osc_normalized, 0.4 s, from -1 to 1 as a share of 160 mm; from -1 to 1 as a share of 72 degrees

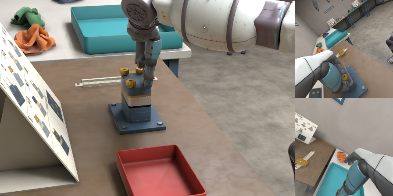R 545 -429 445, 0 0 -100, 100 0 0, 119, tips 21 -14 152, 30 130 154, 6 130 155. L 682 198 134, 1 0 -100, 3 100 0, 16, tips 21 -32 153, 23 -83 155, 9 -54 92. Camera 837 1342 585, -12 -91 -40, -99 13 1

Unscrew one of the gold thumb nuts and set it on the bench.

[0.000, 0.000, 0.000, 0.000, 0.000, 0.000, -1.00, 0.000, 0.000, 0.000, 0.000, 0.000, 0.000, 0.000, 0.000, 0.000, -0.014, -0.006, 0.000, -0.002, 0.001, -0.538, 0.87, 0.000, -0.026, -0.003, 0.006, 0.028, 0.001, 0.000, 0.000, 0.000]
